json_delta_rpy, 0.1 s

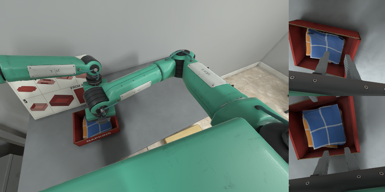R 424 86 999, 16 15 -98, 4 -99 -15, 36. L 550 91 999, -18 12 -98, 4 -99 -13, 35. Base. Head -19 53. Camera 127 -24 1519, 57 -20 -80, -32 -95 0

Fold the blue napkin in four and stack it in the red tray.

{"right": {"position": {"x": -0.4, "y": -6.0, "z": 6.7}, "rotation": {"roll": -0.3, "pitch": 0.1, "yaw": 0.0}, "grip": 0.35}, "left": {"position": {"x": 0.3, "y": 6.5, "z": 7.5}, "rotation": {"roll": -0.3, "pitch": -0.1, "yaw": 0.0}, "grip": 0.36}}
